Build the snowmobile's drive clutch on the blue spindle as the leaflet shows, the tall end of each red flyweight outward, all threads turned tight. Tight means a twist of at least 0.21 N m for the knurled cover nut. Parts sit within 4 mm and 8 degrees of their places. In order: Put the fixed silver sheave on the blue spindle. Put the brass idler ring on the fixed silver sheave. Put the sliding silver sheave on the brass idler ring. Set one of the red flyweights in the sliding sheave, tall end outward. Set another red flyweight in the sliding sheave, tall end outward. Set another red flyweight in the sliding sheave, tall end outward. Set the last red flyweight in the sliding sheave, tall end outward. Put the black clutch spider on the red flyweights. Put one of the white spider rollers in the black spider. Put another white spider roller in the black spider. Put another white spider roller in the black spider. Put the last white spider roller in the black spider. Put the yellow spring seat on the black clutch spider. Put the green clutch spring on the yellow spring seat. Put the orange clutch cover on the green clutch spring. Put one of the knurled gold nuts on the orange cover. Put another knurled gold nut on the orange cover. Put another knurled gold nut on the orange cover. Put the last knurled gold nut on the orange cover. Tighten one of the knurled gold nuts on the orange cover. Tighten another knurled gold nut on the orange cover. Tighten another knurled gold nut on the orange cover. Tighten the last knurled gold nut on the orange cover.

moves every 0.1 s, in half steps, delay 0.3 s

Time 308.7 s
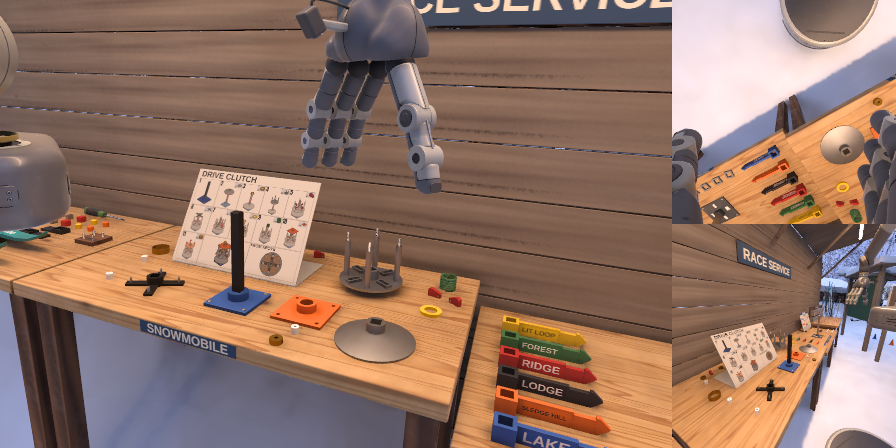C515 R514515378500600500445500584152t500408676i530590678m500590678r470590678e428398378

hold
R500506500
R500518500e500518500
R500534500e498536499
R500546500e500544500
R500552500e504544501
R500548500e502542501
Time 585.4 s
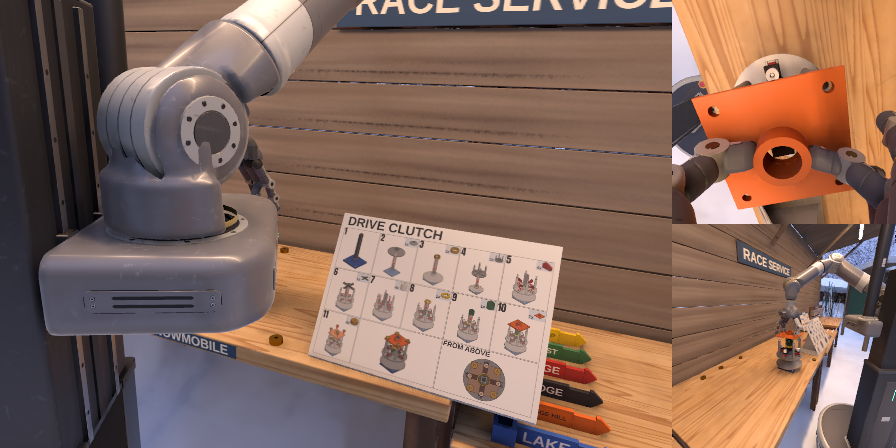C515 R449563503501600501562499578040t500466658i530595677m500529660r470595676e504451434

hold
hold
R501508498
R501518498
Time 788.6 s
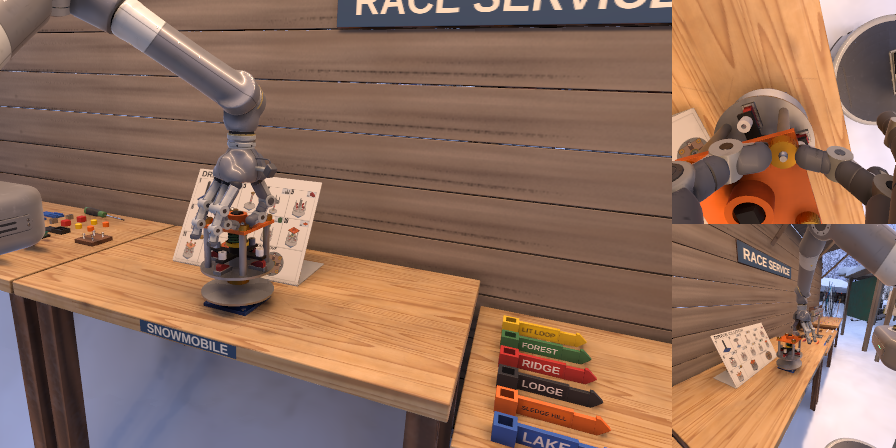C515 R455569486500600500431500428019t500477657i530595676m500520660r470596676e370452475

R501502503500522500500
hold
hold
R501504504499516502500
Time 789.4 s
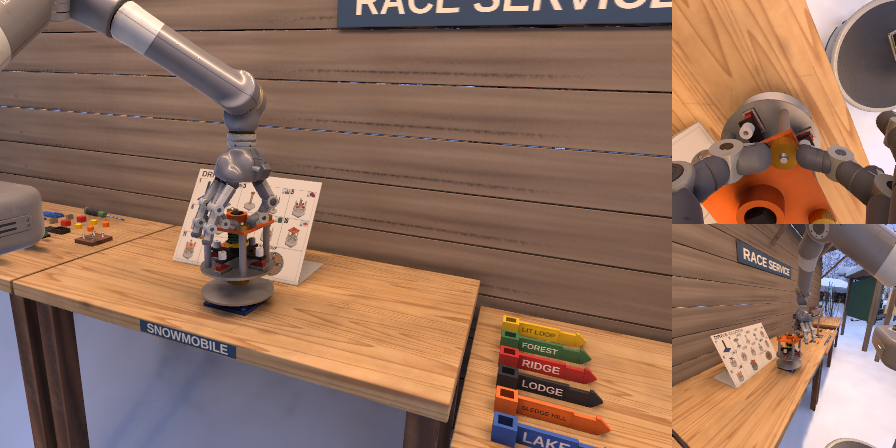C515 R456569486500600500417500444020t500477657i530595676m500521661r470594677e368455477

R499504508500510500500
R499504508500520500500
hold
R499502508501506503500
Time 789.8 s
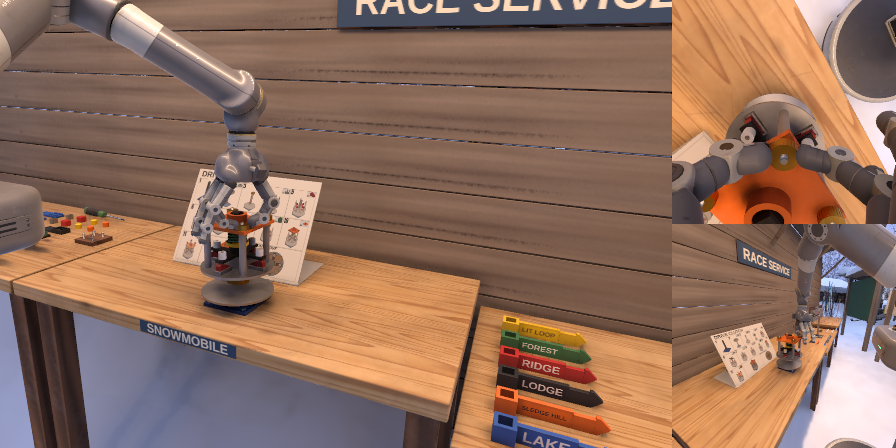C515 R456569486500600500414500449020t500477657i530595676m500521661r470594677e367456478

hold
R499504508
hold
R499504508500502500500
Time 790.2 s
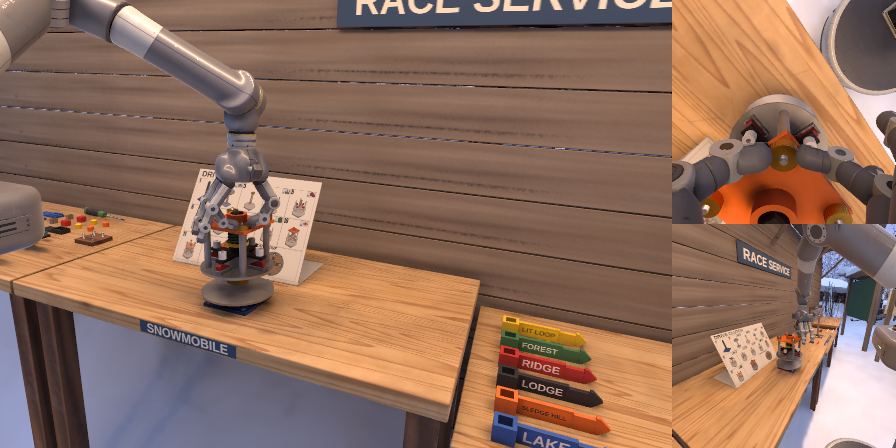C515 R456569486500600500410500456020t500477657i530595676m500520661r470594677e367457478

R499504508500510500500
R498504510500518500500
R498504510500514500500
hold
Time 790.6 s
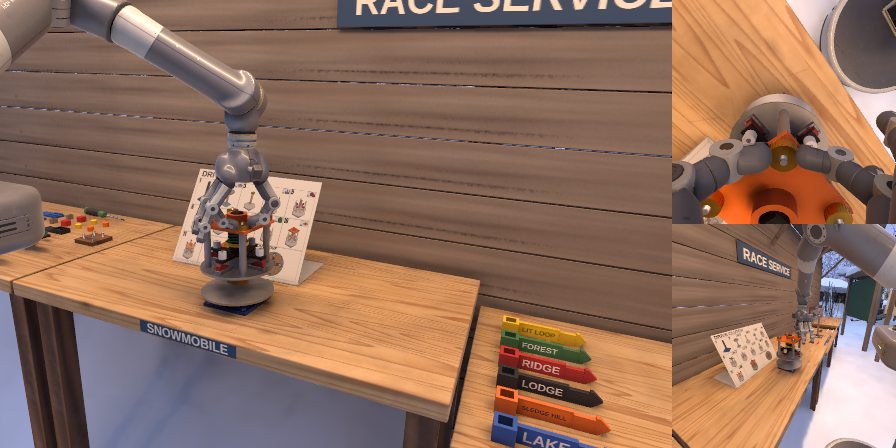C515 R456569486500600501409500459020t500477657i530595676m500520661r470594677e367457478

hold
R497502508t500506498m500488494
R495502509t500501500m500499500
Rt500499500m500501500
R495504507t500497499m500503500
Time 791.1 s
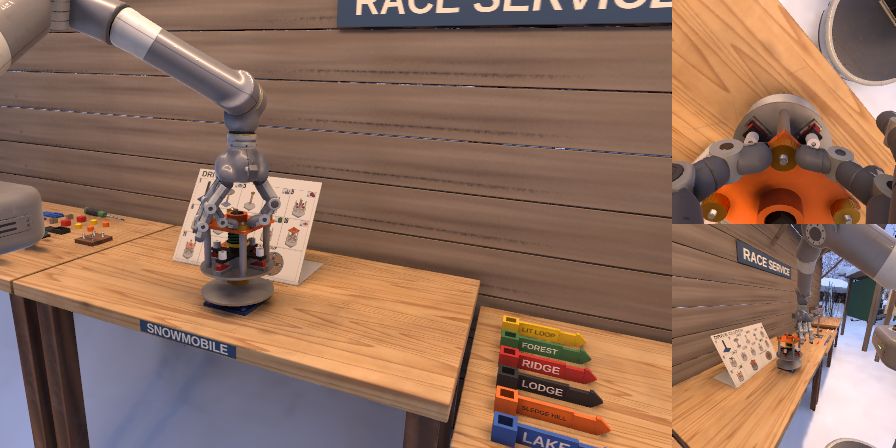C515 R456569486500600501407500464019t500477657i530595676m500520660r470594677e366458479

Rt500496500m500504500
R497502501500498500500t500493500i500509496m500507500r500509496
R500498500500488500500t500493501i500517491m500505500r500517491
R500494500500474500500t500496501i500517490r500517490
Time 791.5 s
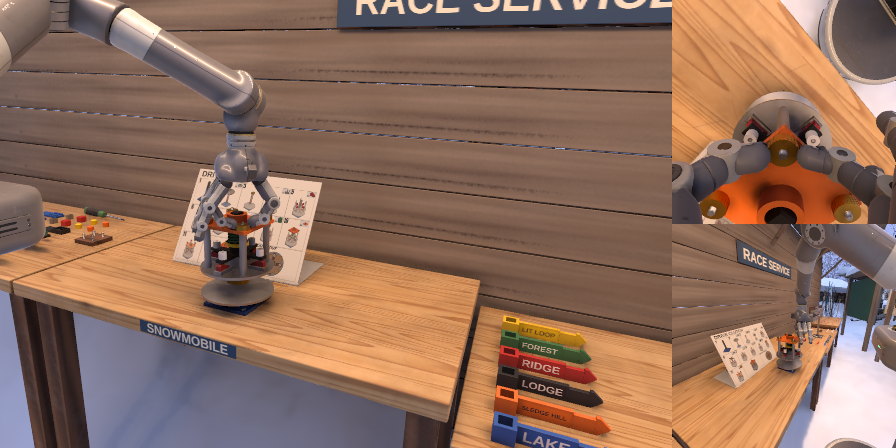C515 R455569487500600501407500464025t500475657i530595676m500523660r470594677e366458479

R501496498500446500500t500499501i500516489r500515490
R501498498500422500500t500501500i500514490r500513490
R501498498500416500500i500511492r500511491
R501498498500422500500
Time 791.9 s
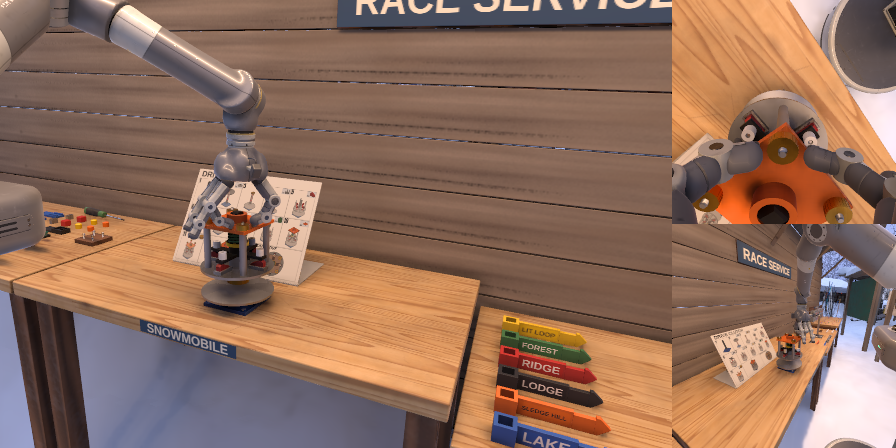C515 R455569487500600501417500444035t500469658i530613666m500528660r470613667e367454477

R501500498500442500500i500502498r500504496
R502500501500466500500r500502498
R501498503500484500500i500502498
R500500500i500503497
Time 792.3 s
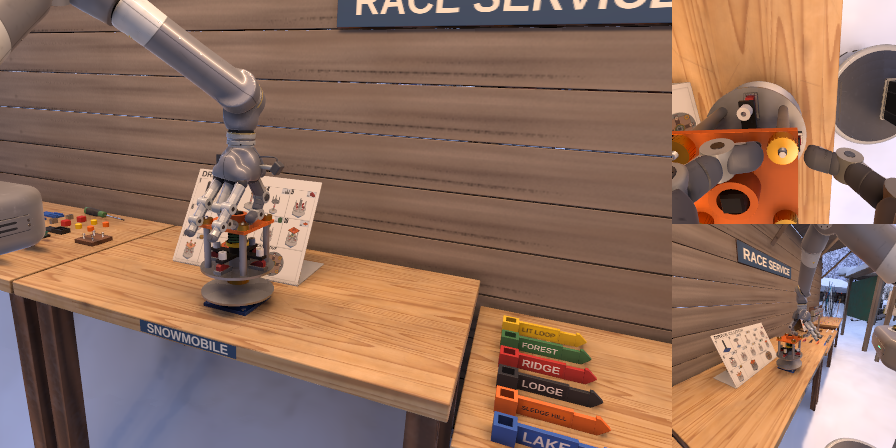C515 R455568486500600500461500408034t500470658i530623659m500528660r470623658e373447471

hold
hold
R501504498t500504500i500503497m500495500
R501506498t500505500
R501504498i500503497m500495500
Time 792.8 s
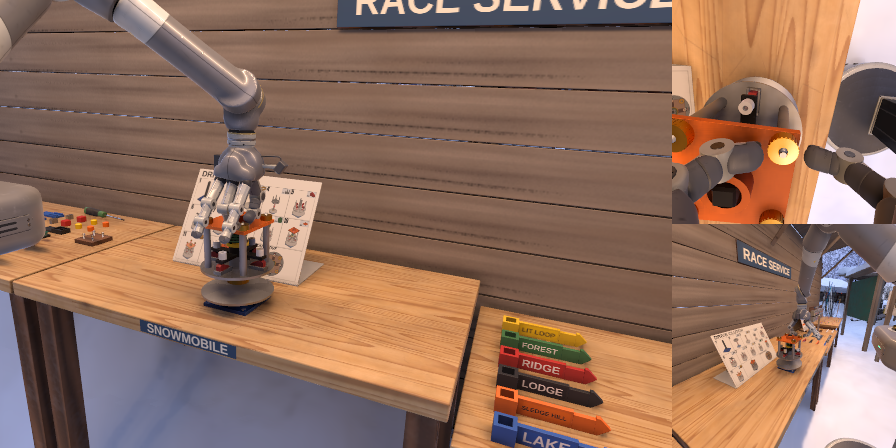C515 R455568487499600500468500405034t500470658i530622660m500528660r470624657e374446470

Rt500503500m500495500
Rt500498500m500495500
Rm500498500
Rt500503498i500502498m500493496r500498502
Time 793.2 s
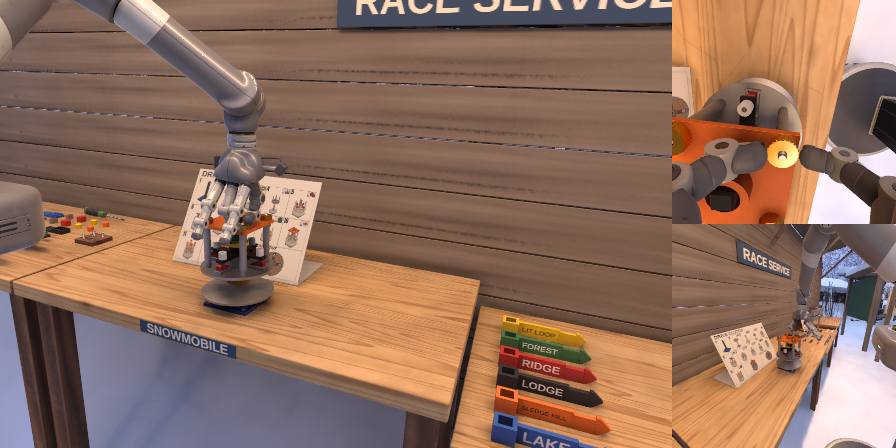C515 R455569486500600500468500405024t500474658i530621660m500522660r470624657e374446470

Rt500509496i500498501m500486492r500495505
Rt500508497i500494505m500488494r500493506
Rt500506498i500493505m500491496r500492506
Rt500507498i500495504m500489495r500492506
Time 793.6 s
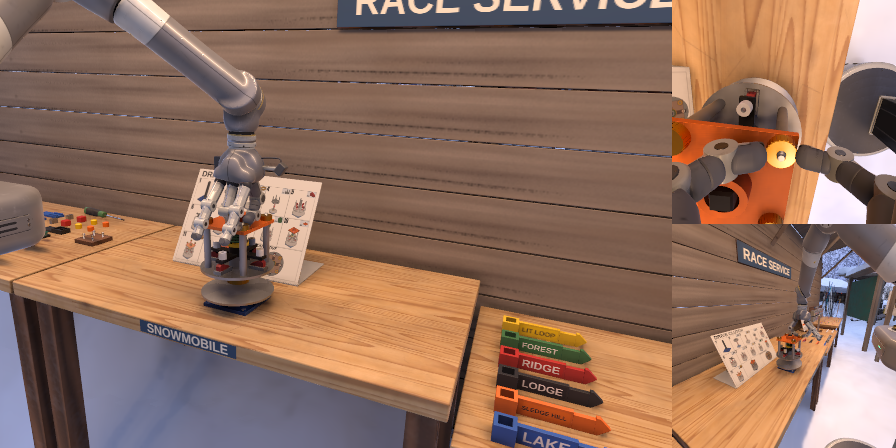C515 R455569486499600500467500405021t500474657i530619662m500519659r470623659e374446470

Rt500508497i500496503m500487494r500492506
Rt500509496i500494504m500485493r500492505
R500502500498502499500t500510495i500497502m500483491r500492505
R500502500498512499500t500511495m500481490r500492505
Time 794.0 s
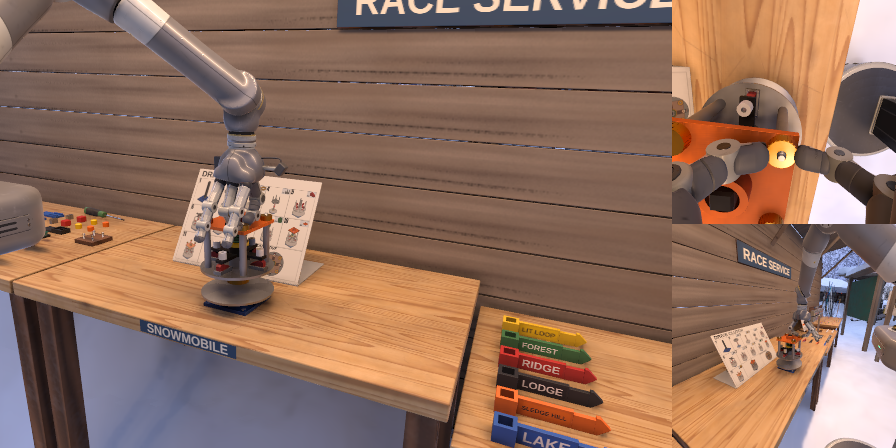C515 R455569486500600501467500406020t500475657i530611668m500519660r470613666e374446470

R500502500500522500500t500512494i500498501m500480489r500492505
R500500500500526500500t500513494m500479489r500492504
R499500502500526500500i500498501r500496502
R499502502500516500500i500497502r500497501
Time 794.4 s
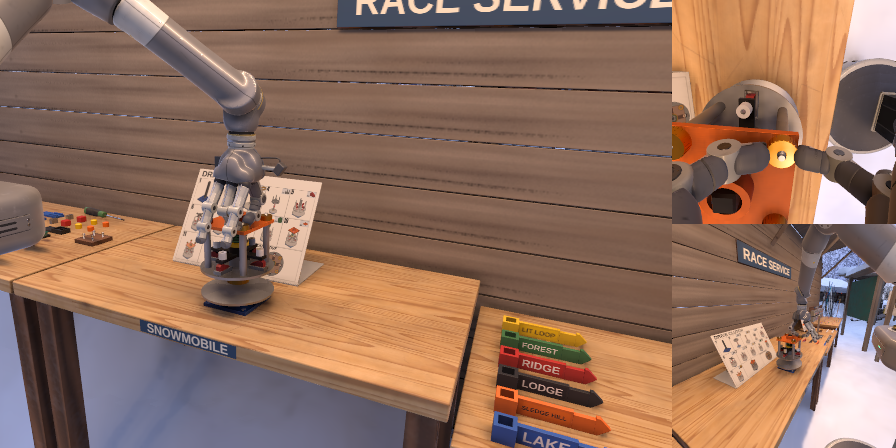C515 R455569486500600500459500409020t500476657i530607671m500519659r470603673e373447471

Ri500497502r500497501
hold
Ri500500499r500498501
R500502500500502500500
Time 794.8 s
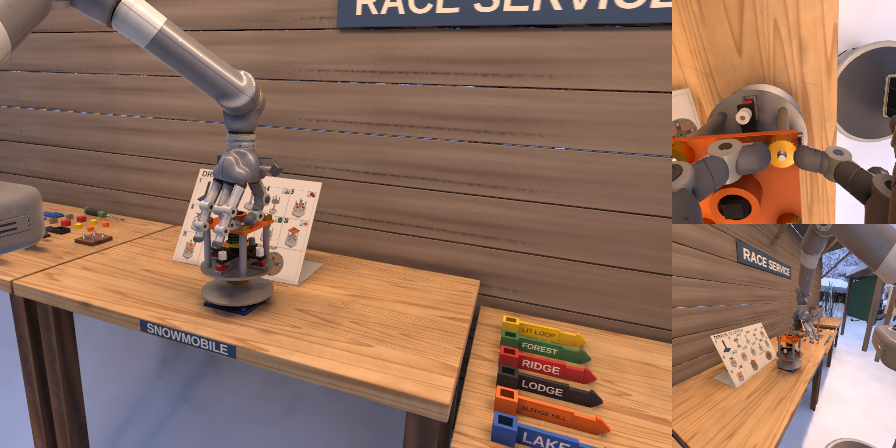C515 R455569486500600500448500414019t500476657i530604673m500518660r470597675e372449472

R500502500500512500500i500499500
R500502500500520500500i500495503
R499502502500516500500
hold
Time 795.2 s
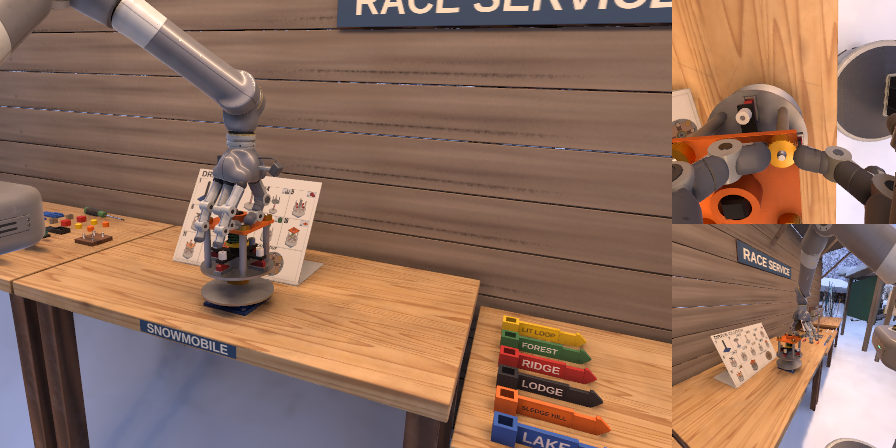C515 R455569486500600500445500416018t500476657i530603673m500518660r470595676e371449473

hold
R499504502500512500500
R497504501500522500500
R497504501499518502500
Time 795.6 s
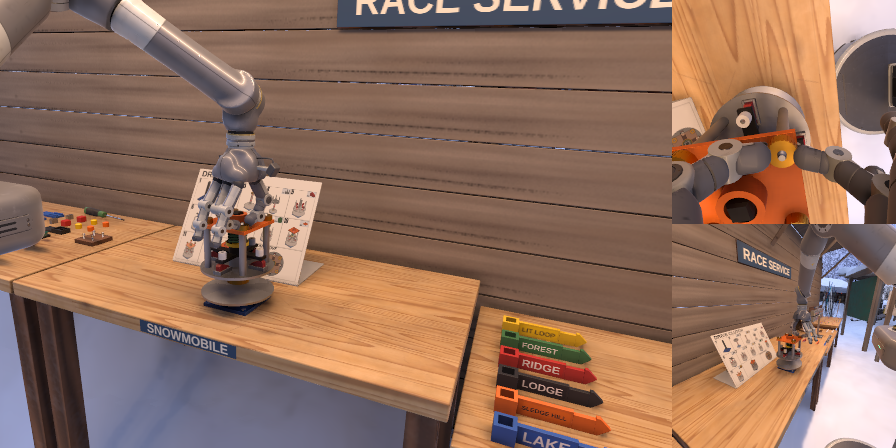C515 R455569486500600500440500420018t500477657i530598676m500518660r470595676e370450473

hold
R503504503500504500500
hold
R501504503500504500500
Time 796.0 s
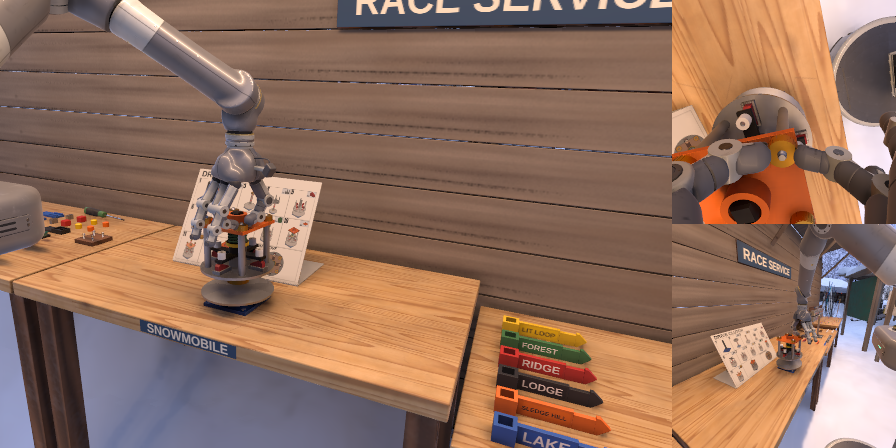C515 R455569486500600500432500426019t500477657i530598676m500519660r470595676e369451474

R499504502500516500500
R499504502500526500500
R497504501500520500500
hold
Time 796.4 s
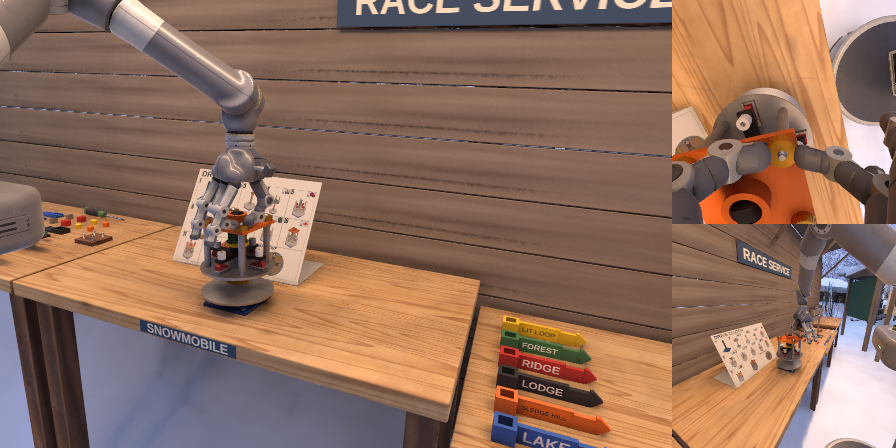C515 R455569486500600500429500429019t500476657i530598676m500519660r470595676e369452475

R499504502
hold
Rt500510495m500484492
R499506502t500503499m500494498
Rt500499500m500501500
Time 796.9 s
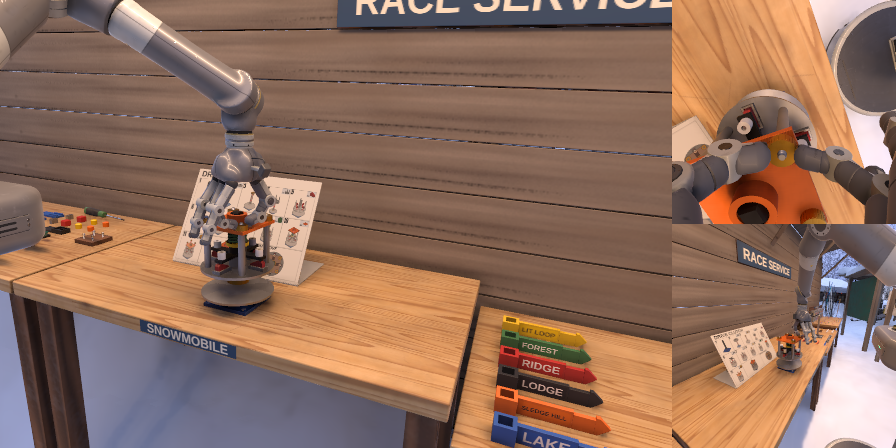C515 R455569486500600500424500435019t500476658i530598676m500519660r470595676e368453475

Rt500498500m500502500
R500504500t500496500m500503500
Rt500495500m500504500
Rt500490502i500513492m500510500r500514492
R500500500t500493501i500515491m500508500r500517491
R500496500t500497500i500516490m500505500r500519488
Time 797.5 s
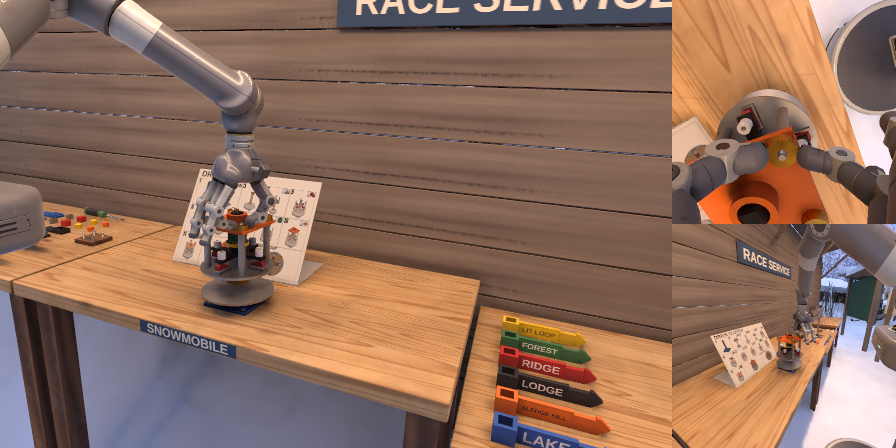C515 R454569486500600500423500436026t500473657i530598676m500522660r470595676e368453476

R500478500i500514489r500516489
R501460503500494500500t500501500i500511491r500512490
R504458508500470500500i500508493r500508494
R508464514500444500500i500505496r500504496
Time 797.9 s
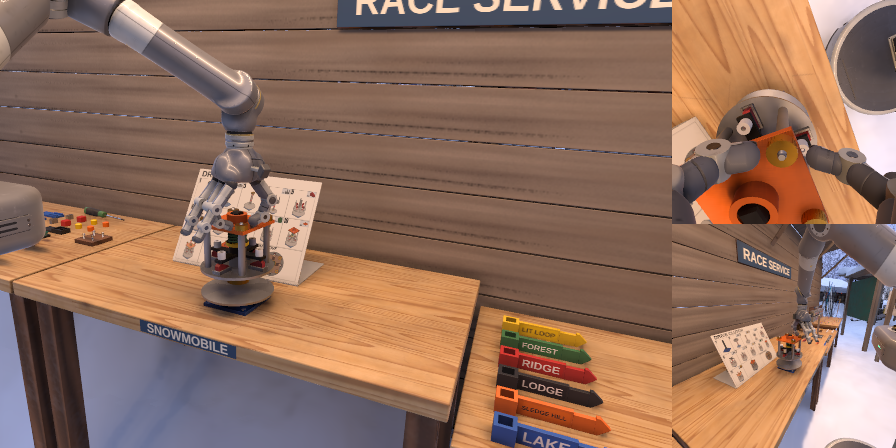C515 R455566486500600500424500435039t500467658i530618663m500530660r470619662e367452475

R513468524499426502500
R516470531499414502500i500501499r500501499
R520474537500410500500
R522480540500410500500
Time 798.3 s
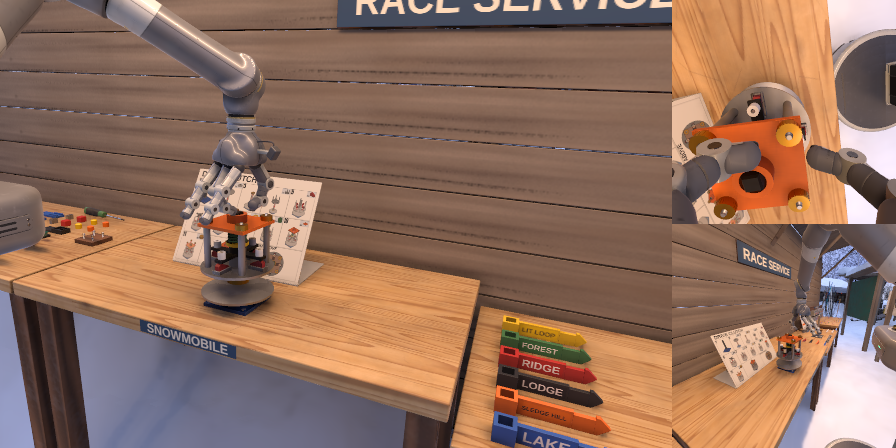C515 R456559489500600500453500412039t500468658i530624657m500530660r470624658e370444469

R523492542500410500500
R523502542502410501500
R522512540502410501500
R519518535502412501500
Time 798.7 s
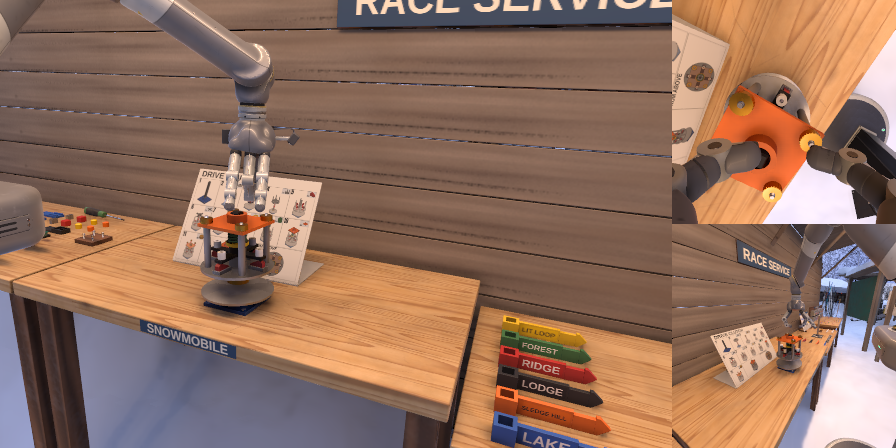C515 R461555498500600499522500402039t500468658i530624657m500530660r470625657e380440464

R515524529502416501500
R511528523501424498500
R507532515501446498500
R504532508502472501500
